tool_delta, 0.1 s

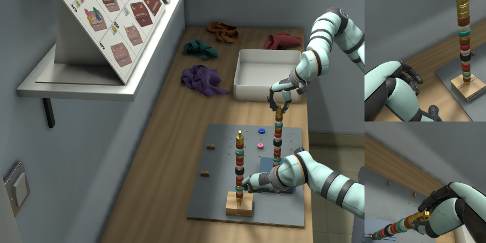R 254 887 1436, -1 100 0, -81 0 59, 16, tips 13 25 104, 17 54 105, 3 54 105. L 166 980 1157, 8 91 42, 98 0 -19, 29, tips 13 -11 91, 13 -68 91, 5 -37 62. Base. Camera 1176, -3 54 84, 100 5 0

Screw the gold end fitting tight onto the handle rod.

R499500501500500452502t500499500i500501500m500501500 L500500500500500500499t500500500i500500500m500500500
